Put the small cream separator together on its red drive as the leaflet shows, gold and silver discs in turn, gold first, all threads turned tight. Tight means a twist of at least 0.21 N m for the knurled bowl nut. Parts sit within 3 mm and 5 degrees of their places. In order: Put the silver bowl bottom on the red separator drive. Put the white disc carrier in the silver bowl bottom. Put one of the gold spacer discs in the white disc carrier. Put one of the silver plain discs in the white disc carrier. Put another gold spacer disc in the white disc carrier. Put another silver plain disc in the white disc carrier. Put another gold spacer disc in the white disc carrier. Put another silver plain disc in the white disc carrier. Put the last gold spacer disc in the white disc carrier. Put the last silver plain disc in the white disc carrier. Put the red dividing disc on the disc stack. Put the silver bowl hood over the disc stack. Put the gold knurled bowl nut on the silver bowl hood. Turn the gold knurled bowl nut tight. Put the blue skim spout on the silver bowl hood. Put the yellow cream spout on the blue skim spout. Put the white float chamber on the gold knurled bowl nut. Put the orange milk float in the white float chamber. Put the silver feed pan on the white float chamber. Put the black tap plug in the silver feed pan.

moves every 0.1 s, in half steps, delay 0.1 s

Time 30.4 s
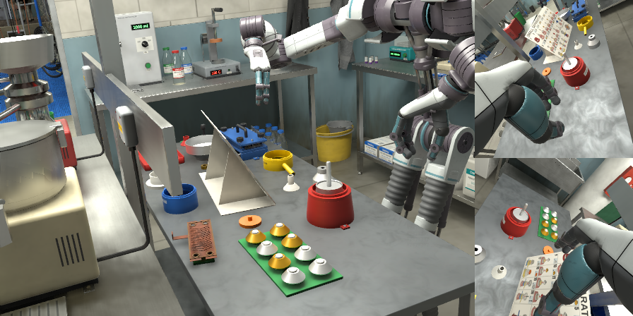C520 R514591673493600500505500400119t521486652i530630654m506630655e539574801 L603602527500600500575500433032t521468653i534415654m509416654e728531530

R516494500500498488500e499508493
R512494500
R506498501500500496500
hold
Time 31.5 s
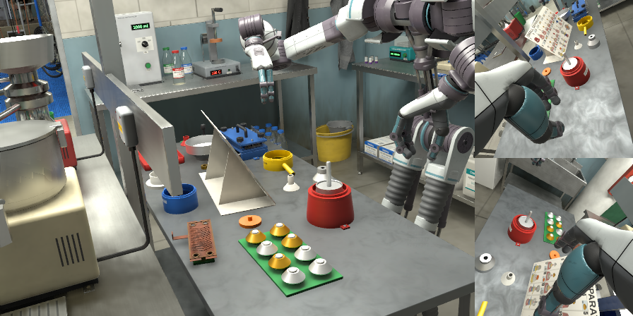C520 R518590673500600500506500400119t521486652i531629654m507630655e539576800 L603602527500600500575500433032t521468653i534415654m509416654e728531530

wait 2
Ri501500500
Ri501499501
R503514495500496500500t500503501i500494501m500496500
R510538490500488500500t500507501i500490501m500493500
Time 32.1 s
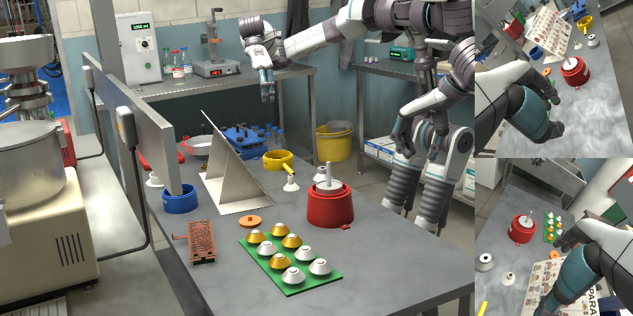C520 R518590673500600500506500400119t521486652i534629654m509630655e539576800 L603602527500600500575500433032t521468653i534415654m509416654e728531530

R518566483500478500500t500510501i500489500m500490500
R524586477499472502500t500511500m500489500
R528598470500468500500t500510500i500495499m500489500
R528602470500466500500t500510500i500493500m500489500
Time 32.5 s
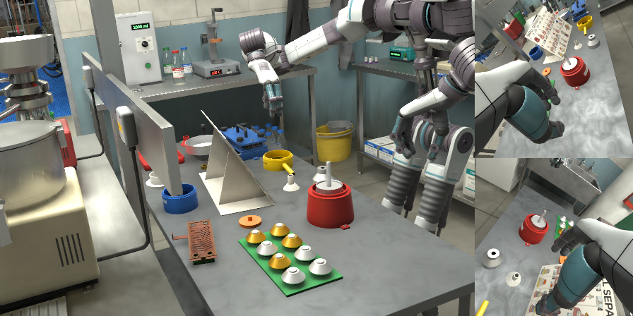C520 R522605669500600500523500403098t522499653i534616655m509618654e540582797 L603602527500600500575500433032t521468653i534415654m509416654e728531530

R530604471500466500500t500510500i500491500m500489500
R530604471500466500500t500511500i500489500m500489500
R530600471500466500500t500511500i500489500m500489500
R529598472499468502500t500511500i500489500m500489500
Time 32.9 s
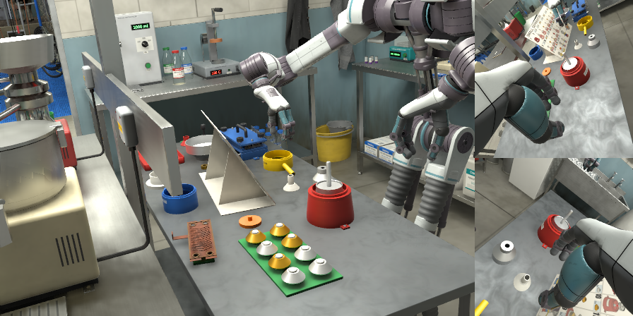C520 R528627662500600500547500412072t522511653i533604655m509604654e542593790 L603602527500600500575500433032t521468653i534415654m509416654e728531530

R524582477499474502500t500510500i500489500m500489500
R518560484500480500500t500509500i500495500m500495500
R509534491500488500500t500507500i500495500m500495500
Rt500502500i500496500
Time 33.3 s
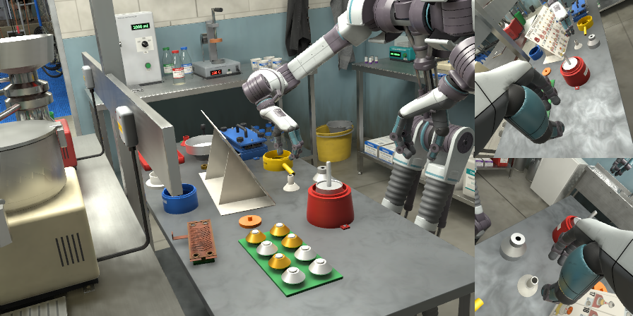C520 R533642658500600500562500421049t522523653i533593655m509593655e543600783 L603602527500600500575500433032t521468653i534415654m509416654e728531530

R501502498t500502500m500497500
Rt500507499i500495499m500496499
R500500500t500501500i500499500m500499500
R502514501
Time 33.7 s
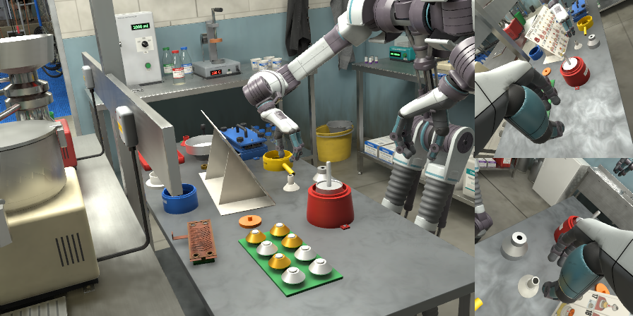C520 R533643658500600500562500422039t522529653i533588654m509588654e544601782 L603602527500600500575500433032t521468653i534415654m509416654e728531530

R504536502i500502500
R506558501t500499500
R504568500501500498500
R504568500
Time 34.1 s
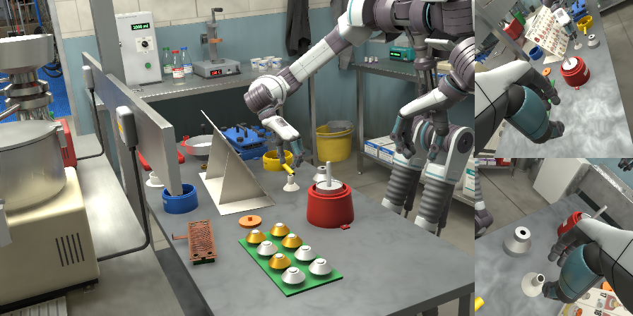C520 R534652658500600500562500422042t521527653i533589654m509589654e546603782 L603602527500600500575500433032t521468653i534415654m509416654e728531530

R502558501
R502544501
R500532500
R501518498
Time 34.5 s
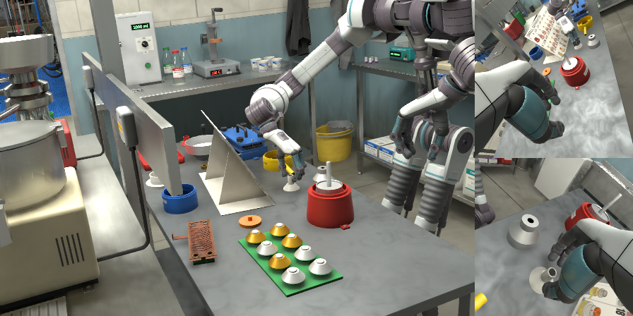C520 R534663658501600500562500422042t522527653i533589654m509589654e549608781 L603602527500600500575500433032t521468653i534415654m509416654e728531530

R500508500
R500502500
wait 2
R500500500500498500500t500504500i500497500m500496500
Rt500505500i500496500m500495500
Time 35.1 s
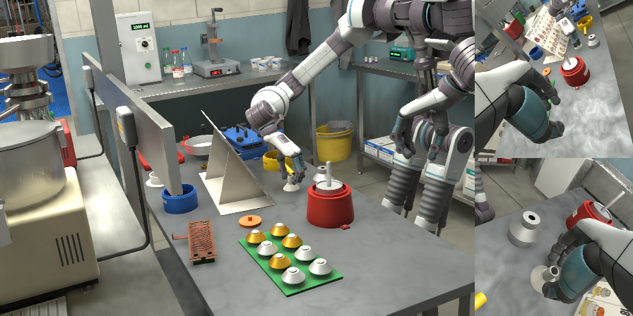C520 R534665658501600500562500422042t522527653i533589654m509589654e549608781 L603602527500600500575500433032t521468653i534415654m509416654e728531530

Ri500496500m500495500
Rt500504500i500496500m500495500
Rt500503500i500496500m500495500
Rt500504500i500496500m500495500
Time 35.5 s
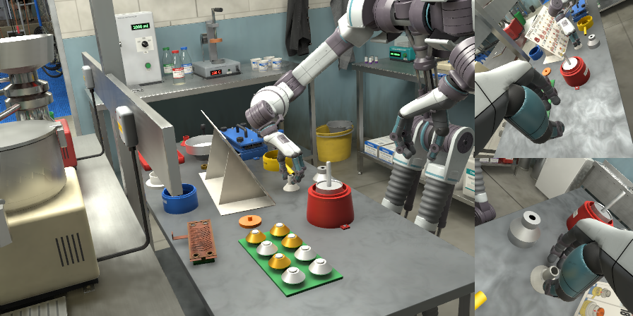C520 R534665658501600500563500422032t522532653i533585654m509583654e549608781 L603602527500600500575500433032t521468653i534415654m509416654e728531530

Rt500504500i500496500m500495500
Rt500504500i500496500m500495500
Rt500504500i500496500m500495500
Rt499504500i500496500m500495500
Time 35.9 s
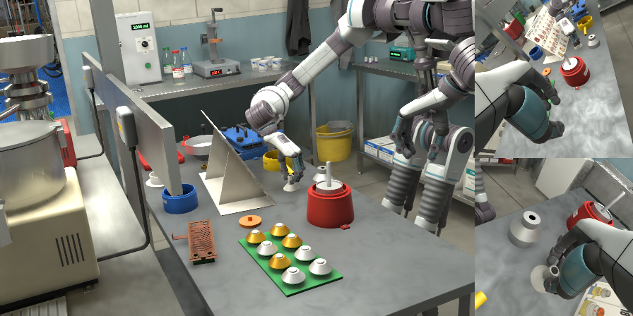C520 R534665658501600500563500422022t522536653i533580654m509576655e549608781 L603602527500600500575500433032t521468653i534415654m509416654e728531530

Rt499504500i500496500m500495500
Rt500504500i500496500m500495500
Rt500499500i500501500m500495500
Rt500504499i500499499m500499499
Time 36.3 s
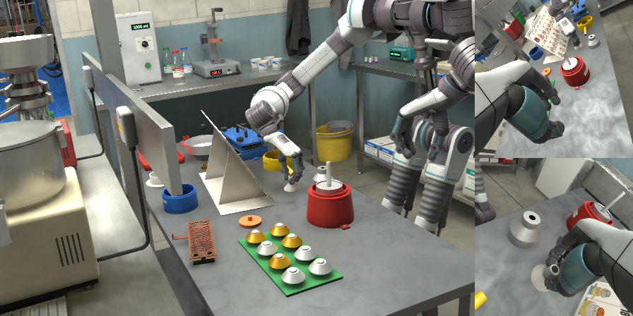C520 R534665658501600500563500422014t521539654i534576655m509571655e549608781 L603602527500600500575500433032t521468653i534415654m509416654e728531530

Rt501510497i499496499m500498498
Rt501512497i499495499m500498498
Rt501510497m500496498
R500486500i499494498
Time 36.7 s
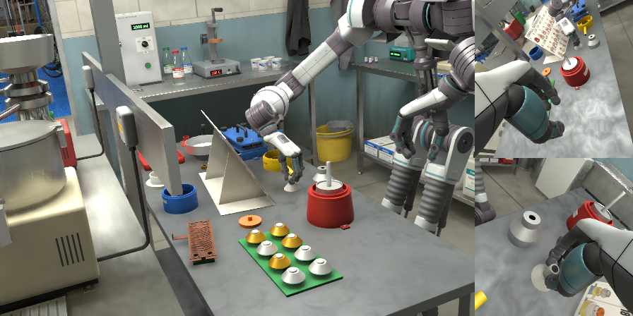C520 R534665658501600500563500422012t521541653i534576655m509570654e549608781 L603602527500600500575500433032t521468653i534415654m509416654e728531530

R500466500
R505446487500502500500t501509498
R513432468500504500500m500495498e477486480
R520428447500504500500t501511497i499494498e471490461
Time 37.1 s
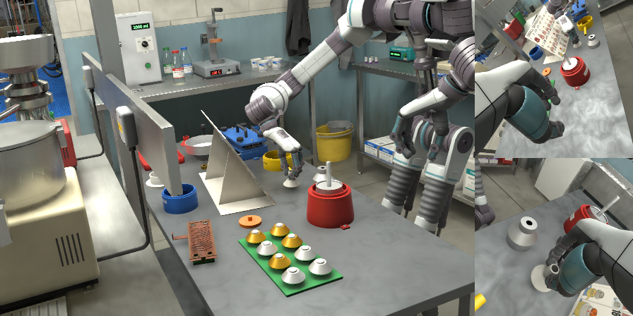C520 R535659657501600500562500422012t521541653i534576655m509570654e548607781 L603602527500600500575500433032t521468653i534415654m509416654e728531530

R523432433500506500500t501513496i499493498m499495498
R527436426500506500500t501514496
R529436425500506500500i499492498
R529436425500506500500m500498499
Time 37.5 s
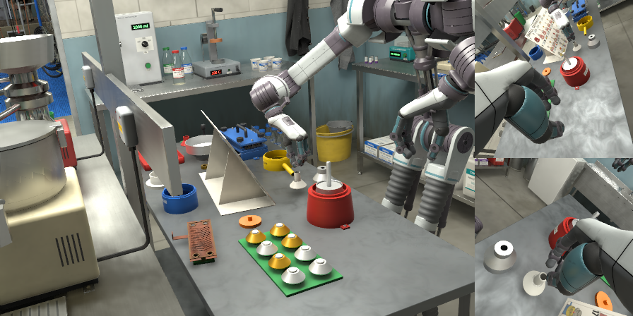C520 R539644644500600500559500419000t522550650i533570653m508566653e542606771 L603602527500600500575500433032t521468653i534415654m509416654e728531530

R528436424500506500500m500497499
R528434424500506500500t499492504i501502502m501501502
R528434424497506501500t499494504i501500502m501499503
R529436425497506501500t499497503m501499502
